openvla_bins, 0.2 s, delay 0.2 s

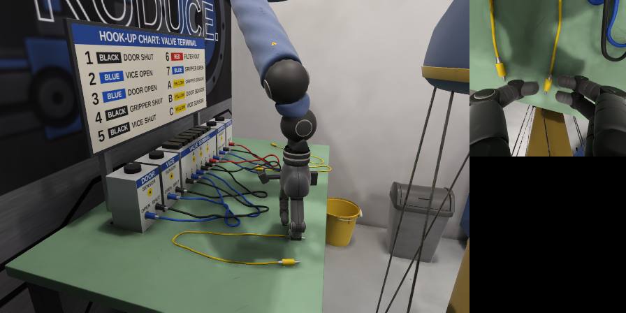R 141 179 710, 1 94 33, 6 -33 94, 28, tips 0 -26 158, 15 25 160, -15 25 160. Base. Camera 1287, 0 -94 -33

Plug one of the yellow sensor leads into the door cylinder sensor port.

128 135 130 128 128 127 47 128 128 128 128 128 128 128 128 128 128 128 128
